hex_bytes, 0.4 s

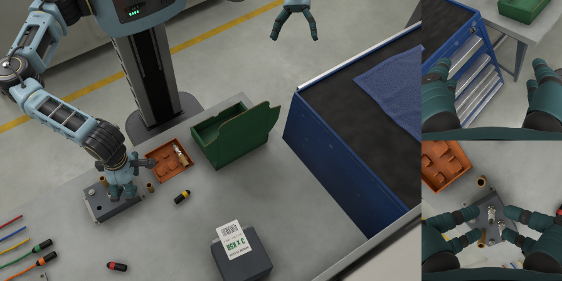R -255 832 369, 0 100 0, 2 0 -100, 27, tips 19 -22 109, 19 22 109, -19 22 109, -19 -22 109. L 235 795 866, -10 60 -79, -93 22 29, 112, tips 19 66 131, 19 -66 131, -19 -66 131, -19 66 131. Base. Camera 935, -4 86 51, 100 5 0

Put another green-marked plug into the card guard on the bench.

8047FCA84800800800C27800800800800800800800800800800800800800800800800800800000800800800800800800800800800800800800800800800
